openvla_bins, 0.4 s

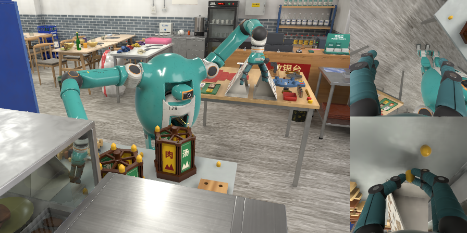R -416 264 1180, -21 89 40, -4 40 -91, 10, tips 0 -13 144, 12 13 146, -12 14 146. L 407 -186 1427, 0 92 39, -92 15 -36, 126, tips 0 75 145, 12 -74 147, -12 -74 147. Base. Camera 756, 0 -92 -39

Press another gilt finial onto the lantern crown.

156 86 143 127 129 127 0 128 128 128 128 128 128 128 128 128 128 128 128 128 128 128 255 128 128 128 128 128 128 128 128 128 128 128 128
